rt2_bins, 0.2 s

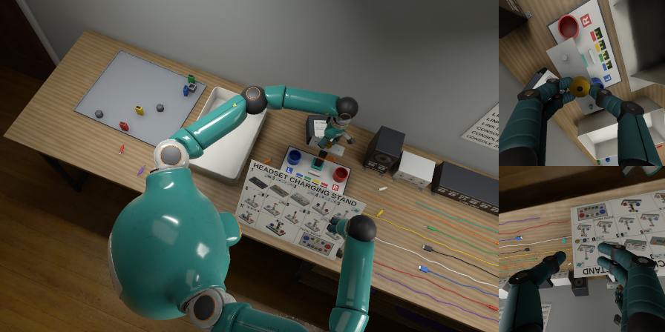R 498 -139 329, 19 16 -97, -67 74 -1, 47, tips 0 -33 146, 12 31 146, -12 31 146. L 614 212 226, -3 0 -100, -93 -36 3, 20, tips 0 18 145, 12 -21 146, -12 -17 145. Base. Camera 55 -317 1492, 18 38 -91, 95 -32 6

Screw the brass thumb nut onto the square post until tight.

0 128 128 128 128 128 128 161 128 128 128 128 128 128 128 128 128 128 128 128 128 128 128 214 128 145 135 128 111 134 128 117 132 128 128 128
